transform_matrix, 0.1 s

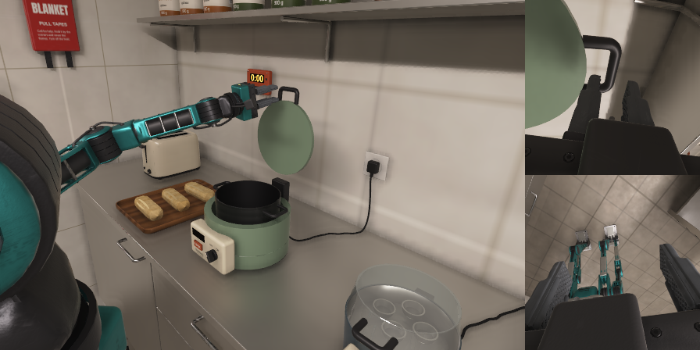R 483 -226 374, 0 0 -100, 0 -100 0, 94. L 581 695 486, 80 58 16, -12 -11 99, 26. Camera 584 -316 628, -2 93 -37, 100 4 2
right matrix: 1.000 0.000 0.001 0.483 0.000 -1.000 0.000 -0.226 0.001 0.000 -1.000 0.374; gripper: 0.094
left matrix: -0.591 -0.117 0.798 0.581 0.807 -0.112 0.580 0.695 0.022 0.987 0.160 0.486; gripper: 0.026

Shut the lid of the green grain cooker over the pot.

left matrix: -0.591 -0.116 0.798 0.586 0.807 -0.112 0.580 0.699 0.022 0.987 0.160 0.487
